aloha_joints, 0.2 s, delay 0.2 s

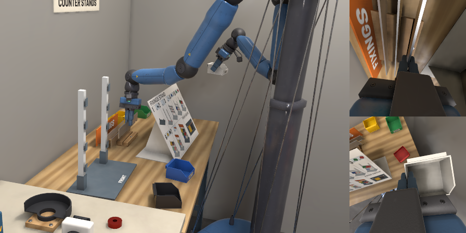R joints 8 -12 138 13 -99 -20, 423 -216 335, 47 15 -87, 29 -96 -1, 7. L joints 6 22 57 -9 -83 -65, 533 295 93, -9 15 -99, -87 -49 0, 8. Torso joints 831. Base. Camera -751 1467 695, 62 -73 -30, -74 -66 8
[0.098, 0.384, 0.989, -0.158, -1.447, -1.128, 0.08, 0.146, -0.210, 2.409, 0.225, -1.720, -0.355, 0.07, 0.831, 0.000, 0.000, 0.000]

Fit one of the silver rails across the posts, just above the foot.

[0.163, 0.408, 1.018, -0.164, -1.469, -1.151, 0.01, 0.144, -0.211, 2.410, 0.223, -1.719, -0.354, 0.00, 0.831, 0.000, 0.000, 0.000]
